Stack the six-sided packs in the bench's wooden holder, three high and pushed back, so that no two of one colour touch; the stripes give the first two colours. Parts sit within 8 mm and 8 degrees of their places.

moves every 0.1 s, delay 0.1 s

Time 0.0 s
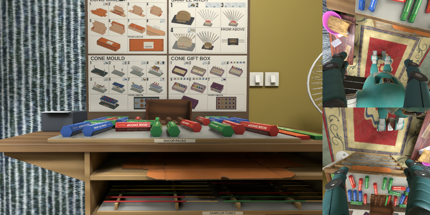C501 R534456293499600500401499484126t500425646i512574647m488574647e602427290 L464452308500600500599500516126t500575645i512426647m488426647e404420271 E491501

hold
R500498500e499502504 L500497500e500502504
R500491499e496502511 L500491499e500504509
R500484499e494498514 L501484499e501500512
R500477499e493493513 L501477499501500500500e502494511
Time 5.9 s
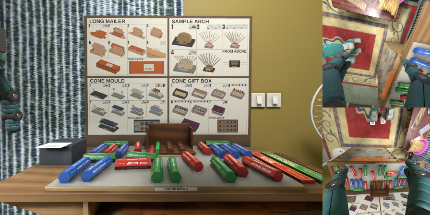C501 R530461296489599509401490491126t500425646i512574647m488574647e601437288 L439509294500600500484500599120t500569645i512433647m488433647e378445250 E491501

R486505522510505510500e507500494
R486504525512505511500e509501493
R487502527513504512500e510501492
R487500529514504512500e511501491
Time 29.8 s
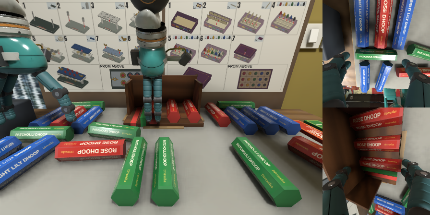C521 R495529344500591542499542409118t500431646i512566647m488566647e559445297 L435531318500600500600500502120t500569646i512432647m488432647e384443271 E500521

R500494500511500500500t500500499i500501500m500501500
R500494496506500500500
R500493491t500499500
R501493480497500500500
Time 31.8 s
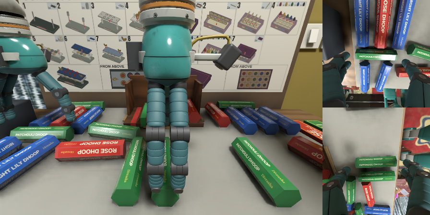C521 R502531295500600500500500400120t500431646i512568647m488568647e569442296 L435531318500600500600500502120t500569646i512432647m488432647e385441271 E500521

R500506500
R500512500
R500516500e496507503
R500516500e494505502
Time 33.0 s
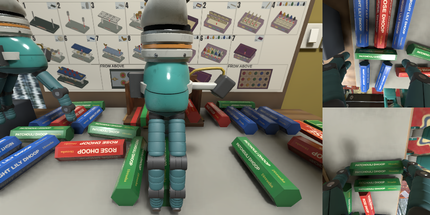C521 R502539295500600500500500400112t500436647i512565647m488564648e567446297 L435531318500600500600500502120t500569646i512432647m488432647e385441271 E500521

R503479509t500510501i500491501
R507472518m500491501
R511472529
R515475537
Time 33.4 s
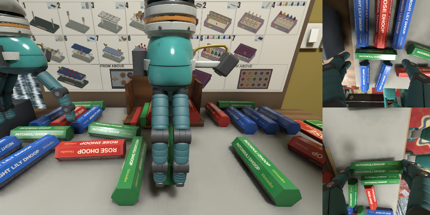C521 R503531299500600500500500400110t500436646i512563647m488563647e571442296 L435531318500600500600500502120t500569646i512432647m488432647e385441271 E500521

R516481542
R515486544
R515491546500501499500
R513496546
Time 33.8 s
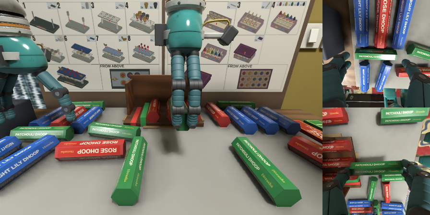C521 R510522316499600500500500400110t500436646i512563647m488563647e577441294 L435531318500600500600500502120t500569646i512432647m488432647e385441271 E500521

R511502545e493508504
R509506540
R505508530
R502508521
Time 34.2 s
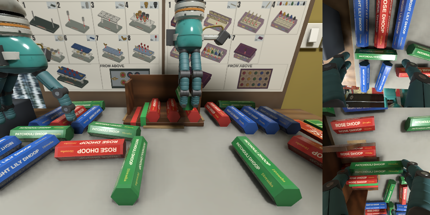C521 R515522335500600499499499400110t500436646i512563647m488563647e574445296 L435530318500600500600500502120t500569646i512432647m488432647e384441271 E500521

R500508510
R500506504
R500503501501500500500
hold
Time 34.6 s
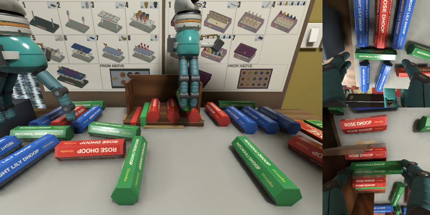C521 R515526341500600499499499400110t500436646i512563647m488563647e572449297 L435530318500600500600500502120t500569646i512432647m488432647e384441271 E500521

hold
R500505500 L500505500
R499510500 L500511500
R499513500 L500516500
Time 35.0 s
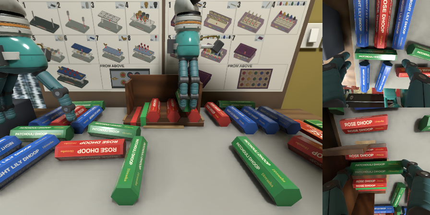C521 R515526341500600500499500400110t500436646i512563647m488563647e572449297 L435531318500600500600500502120t500569646i512432647m488432647e385442272 E500521

R500511501 L500516500
R500509501 L500513500
R500506500t500507501i500494501m500494501 L500509500t500495500i500504500m500504500
R500503500t500502500i500498500m500498500 L500505499t500489500i500511500m500511500
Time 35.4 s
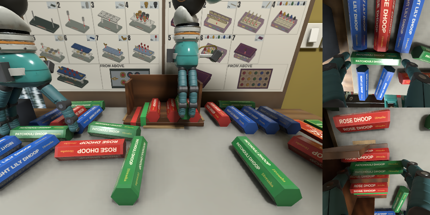C521 R515531341500600500499500400110t500436646i512563647m488563647e571452298 L435537318500600500600500502120t500569646i512432647m488432647e385444274 E500521

R500501501501500500500t500499500i500501500m500501500 L500503500t500496501i500502501m500502501
R501497501506500500500t500498500i500502500m500502500 Lt500494502i500503502m500503502
R501493500511500500500t500498500i500503500m500503500 L500500500t500489503i500506502m500506502
R500489501515500500500 L500494500i500508502
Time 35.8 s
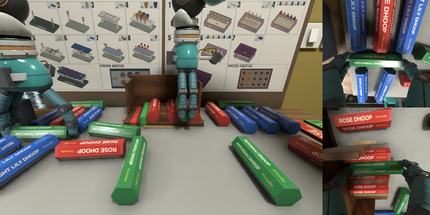C521 R515532342500600504499504400114t500434646i512565647m488565647e572451298 L435539318500600500600500502113t500565646i512435647m488435647e385445274 E500521

R499489503518499500500m500500501 L500488500i500508501m500508501
R500489504519499500500t500498500m500499500 L504481501500498500500t500490501i500508501m500508501
R501491502518500500500m500499500 L509477501500496500500
R500491502518500500500m500500499 L520478503500491501500i500508501
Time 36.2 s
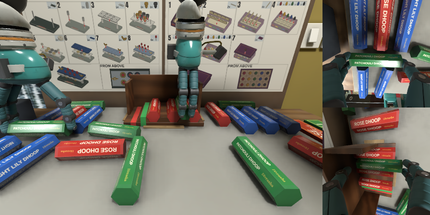C521 R515527343500596529500529404117t500433646i512567647m488567647e576444295 L436534318500600500600500503110t500563646i512436647m488436647e385443273 E500521

R500491502518500500500m500501500 L530482504499486500500e520489514
R500493502515500500500 L533486505499483500500e524488516
R500495501510500500500 L530489505500482500500
R499496498505500500500 L528492505500483500500
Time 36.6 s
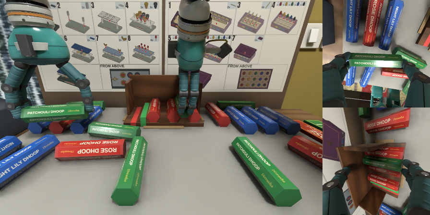C521 R515524345500585552500552415119t500431646i512567647m488567647e577440294 L447526319500600499598500522110t500563646i512436647m488437647e392439277 E500521

R500494496 L526493505500483500500
R505493493498500500500e505490496 L525495505500482500500
R511493492496500500500i500501500m500501500 L524496505501482500500
R520494492493500500500 L524496505501482500500
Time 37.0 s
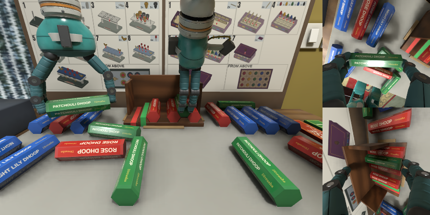C521 R516521343500584555499555416119t500431646i512567647m488567647e578438292 L458523321500600499588501547110t500563646i512436647m488437647e401437283 E500521

R527497493490500500500 L523495505500482499500
R530500496488500500500 L523496506500482499500
R529503498486500500500 L522497506500482500500
R527504498486500500500 L522498505500483500500
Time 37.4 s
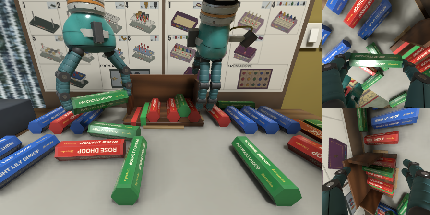C521 R526520340500590543500543410120t500431646i512568647m488568647e588436288 L468521324500600500572500569110t500563646i512436647m488437647e409436287 E500521

R526504499486500500500 L523498506500483500500e523496507
R526504499486500500500e511504496 L524498507500482500500e524495506
R527506499486501500500e509505497 L523498507500482500500
R528507500487501500500 L524499508500482500500
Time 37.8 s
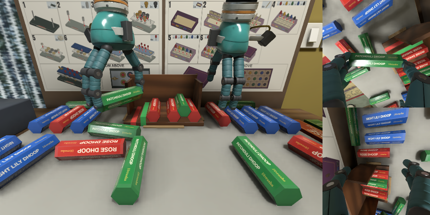C521 R538522339500597523500523403120t500431646i512568647m488568647e595438286 L478521326500600499552500586110t500563646i512436647m488437647e419434290 E500521

R527510500487500500500 L524500509500482500500
R524510500489500500500 L526500510501482500500
R521511500492500500500 L527501512501483500500
R514511500496500499500 L528504516500484499500
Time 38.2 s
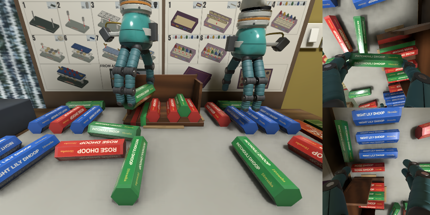C521 R549525338499600505499505400120t500431646i512568647m488568647e598442286 L489520330500600500526500596110t500563646i512436647m488437647e430435293 E500521

R508511500498500499500 L527507520500484499500
R502508500 L520509520500488500500
R500505500 L511509517501493500500
R500502500500500500500 L505508510501496500500
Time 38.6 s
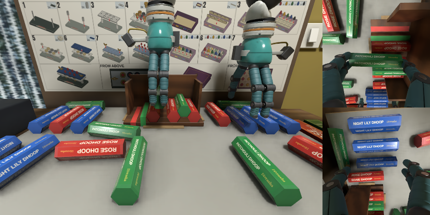C521 R553530338500600500499500400120t500431646i512568647m488568647e599445286 L500523338500600499504501600110t500563646i512436647m488437647e443441296 E500521

L501507504
hold
hold
hold
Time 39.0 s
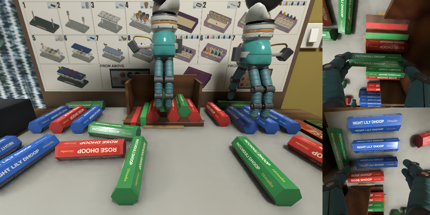C521 R553530338500600500499500400120t500431646i512568647m488568647e599445286 L501526341500600500501500600110t500563646i512436647m488437647e445444297 E500521

R499506499 L500505501
R499511499500499501500 L500509502
R500515499 L500512502
R500515500500500500500 L500511501
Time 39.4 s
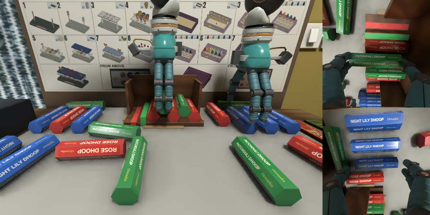C521 R553533338499600500500500400120t500431646i512568647m488568647e599447287 L501528341500600500501500600110t500563646i512436647m488437647e446445297 E500521

R500514500 L500509500
R500509500t500504500i500496500m500497500 L500506500t500492501i500506501m500506501
R500505500t500511500i500489500m500489500 L500503501t500497500i500502500m500502500
R500503500t500509500i500493500m500492500 L500501501t500501500i500499500m500499500
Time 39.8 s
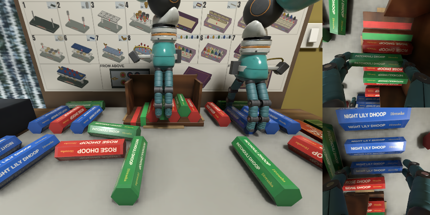C521 R553538338499600500500500400119t500432646i512568647m488568647e599449288 L501532341500600500501500600110t500563646i512436647m488437647e446447298 E500521

R500502500t500502501i500499501m500500501 L500497500505500500500t500502500i500498500m500498500
R500500500t500507503i500497502m500498502 L500493500511500500500t500503500i500497500m500497500
R500496499t500510503i500492503m500494503 L500490501515500499500
R499491499 L500490502517500499500i500499500m500499500e500469490
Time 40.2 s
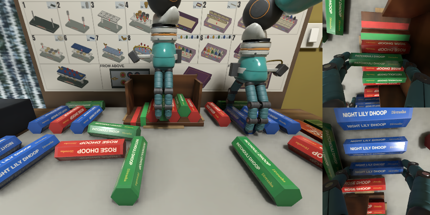C521 R553539338500600500500500400113t500435646i512565647m488565647e598450288 L501531342500600508501492600115t500566646i512434647m488434647e445444297 E500521

R497481500t500510501i500490502m500491501 L500489502519500500500t500501500e504470489
R495472501m500492501 L500489501519500500500t500501500e506471487
R488465502t500510501e493482498 L500490502519500499500t500501500e510474487
R483465501 L500493501517500500500t500501500e512482490
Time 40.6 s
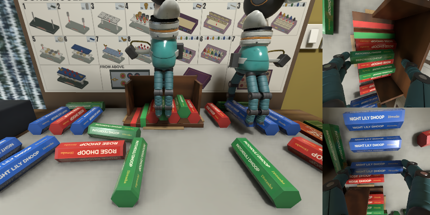C521 R552531338499600501500501400110t500437646i512564647m488564648e598446286 L501526343501594535501465594118t500568645i512432647m488433647e446431292 E500521

R476460504 L501490502514500500500e509486492
R473468502 L499497500510500500500e504495497
R469471503 L499495498
R466475504 L497492494m500499500e492497499
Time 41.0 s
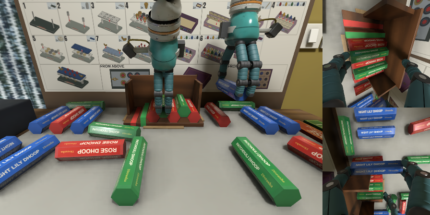C521 R542516338499600500500500400110t500437646i512564647m488564648e592439287 L501523344501584554501446584119t500569645i512432647m488433647e449425289 E500521

R464483503 L487490492498499500500
R466492503 L474491492495499500500
R470503503 L461492494492500500500
R477515502500501500500 L453496495489500500500e449501496
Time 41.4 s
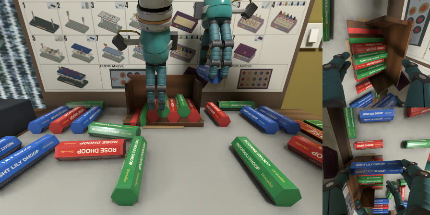C521 R527508340500600500500500400110t500437646i512564647m488564648e581436291 L495519341501585552500448585120t500569645i512432647m488432647e442422288 E500521

R484523502 L449499497486500500500e444509496
R490526501 L447500498484500500500
R496523500 L447501499483500501500
R499516500 L449503499483500501500
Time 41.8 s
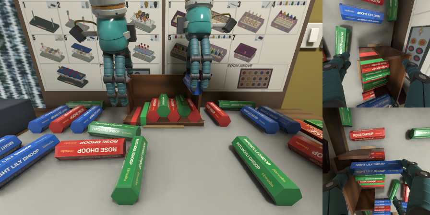C521 R520517341500600500499500400110t500437646i512564647m488564648e575441294 L474518339501594535500465594120t500569645i512432647m488432647e419424285 E500521

R500510500 L449507500484500501500
R500506500 L449509500485500500500
L452513500487500500500
L457516500490500501500
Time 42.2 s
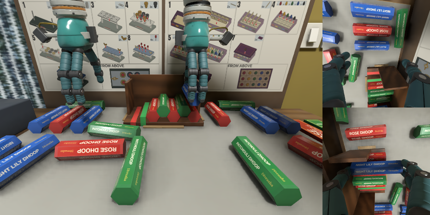C521 R520522341500600500499500400110t500437646i512564647m488564648e574443295 L452521338501599511500489599120t500569645i512432647m488432647e404431282 E500521

L471517500493501501500
L483516500e499507503
L493513501499500500500e501503502
L498508501e501503502
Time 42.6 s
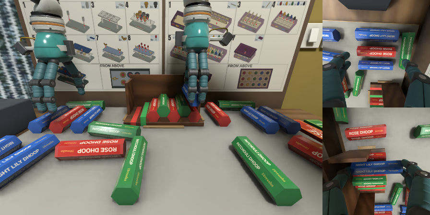C521 R520522341500600500499500400110t500437646i512564647m488564648e575443295 L438528338500600500501500600120t500569645i512432647m488432647e400437282 E500521

R500501500 L500505500e502503503
Le500502501
hold
hold
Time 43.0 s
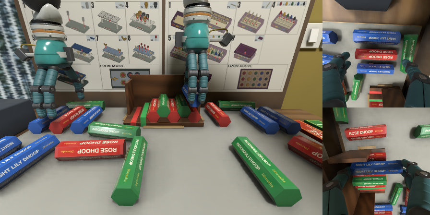C521 R520522341500600500499500400110t500437646i512564647m488564648e574443295 L438530338501600500501500600120t500569645i512432647m488432647e400438283 E500521

R501504501 L500505499
R502509501 L501511499
R503512501 L501516500
R503511501 L500516501
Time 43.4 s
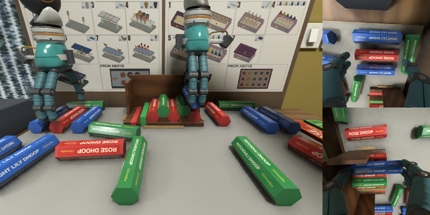C521 R520524341500600500499500400110t500437646i512564647m488564648e574444296 L438533338501600500501500600120t500569645i512432647m488432647e400439283 E500521

R503509500 L500513500
R503506500t500508501i500494501m500495501 L500509499t500495500i500504500m500504500
R502503501t500503500i500498500m500498500 L500505500t500489500i500511500m500511500
R501501501501500500500t500499500i500501500m500501500 L499503500t500496501i500502501m500502501
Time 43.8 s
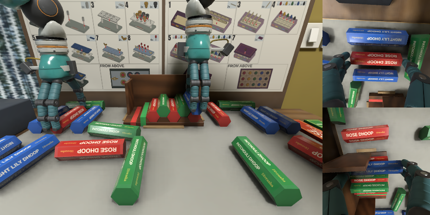C521 R521528341500600500499500400110t500437646i512564647m488564648e575446296 L438538338501600500501500600118t500568645i512433647m488432647e400442285 E500521

R500497500506500499500t500498500i500502500m500502500 L500502500t500494502i500504501m500503501
R500494500511500499500t500498501i500502501m500502501 L500501500t500490503i500507502m500506502
R500491501515500500500 L500497499i500509502
R500490503518500500500 L501492499t500489502i500510502m500508502
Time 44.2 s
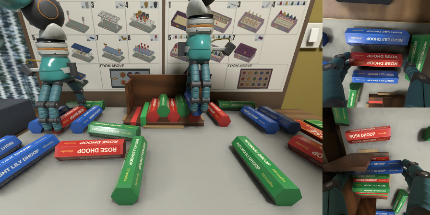C521 R522527342501600509499509400115t500434646i512566647m488566647e577444295 L438539338501600500501500600111t500564646i512436647m488436647e401443285 E500521

R500489503519499500500t500498500i500499500m500499500e506480492 L504484496t500489501m500508501
R500490502518499500500e504481492 L510480491
R500491502517500500500i500500499m500500499 L519480485m500508501
R500492503516500501500t500499499 L528483480499500500500
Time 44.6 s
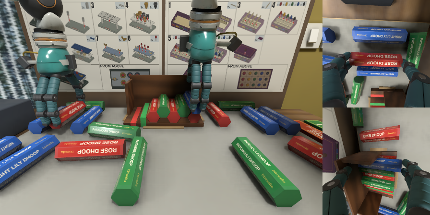C521 R522523343501594535500535406117t500432646i512566648m488566648e580436291 L440534336501600500501500600110t500563646i512436647m488436647e400439283 E500521

R500497504510500500500i500501499m500501499 L533489479
R500497504 L536490481
R501497499500500500500 L537493482
R504495495 L539495484
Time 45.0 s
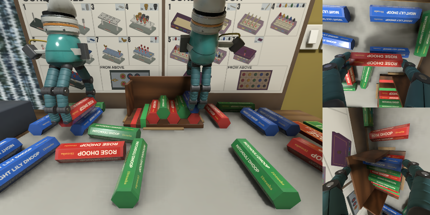C521 R521521345500587549500549413119t500431645i512567647m488567647e580435290 L453528327500600500501500600110t500563646i512436647m488437647e404434283 E500521

R515496494497500500500 L541497487e529492509
R529499495495500500500i500501500m500501500e523497489 L541499492e531494510
R543502495491500500500e531498485 L538501499
R550501496488500500500e535501483 L535500508
